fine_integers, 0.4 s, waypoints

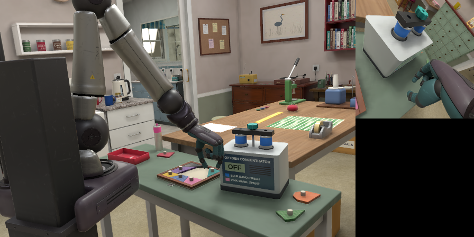R 296 -266 115, 1 1 -100, 25 -97 -1, 12, tips 15 28 124, 15 67 126, 7 43 74, -10 40 66, -22 39 60. Camera -578 -569 451, 89 41 -19, 41 -91 -8
29643,-26571,11541,-31089,-3974,-95,1229,1506,2764,12398,1539,6658,12567,666,4328,7371,-976,4012,6618,-2154,3921,5960

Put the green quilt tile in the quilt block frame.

26718,-42347,8495,-30856,-5459,-28,1209,1492,2778,12397,1567,6695,12491,659,4326,7314,-978,3980,6549,-2167,3972,5925
